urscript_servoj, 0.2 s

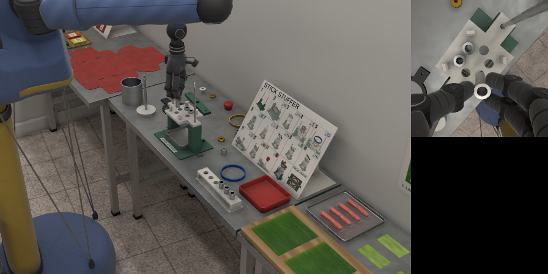R joints 102 42 -117 130 -71 -4 -47, 557 -200 229, -2 -2 -100, -74 -67 3, 12, tips 0 -18 176, 15 17 178, -15 17 178. Torso joints 810. Base. Camera -199 -2009 1330, 36 75 -56, 90 -43 1
servoj([1.7821, 0.7325, -2.0449, 2.2680, -1.2395, -0.0775, -0.8191])
rq_move(234)
set_thumb([0.000, -0.018, 0.176])
set_index([0.015, 0.017, 0.178])
set_middle([-0.015, 0.017, 0.178])
set_torso([0.810])
set_base([0.000, 0.000, 0.0000])

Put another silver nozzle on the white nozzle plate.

servoj([1.7799, 0.7323, -2.0436, 2.2690, -1.2366, -0.0887, -0.8184])
rq_move(255)
set_thumb([0.000, -0.012, 0.174])
set_index([0.015, 0.012, 0.176])
set_middle([-0.015, 0.011, 0.176])
set_base([0.000, 0.000, 0.0003])
